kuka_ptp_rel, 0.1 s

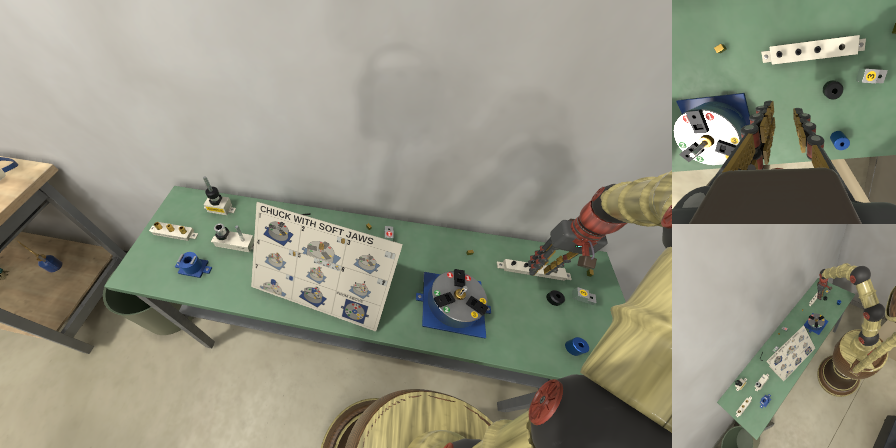R joints 28 19 29 86 1 47 -25, 562 -274 166, 0 1 -100, -5 -100 -1, 28. Torso joints 319. Base. Camera 50 204 922, 58 12 -81, 21 -98 0

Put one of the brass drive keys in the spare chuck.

PTP_REL {A1 1.49, A2 3.02, A3 -1.25, A4 -3.53, A5 0.00, A6 1.82, A7 -0.94}
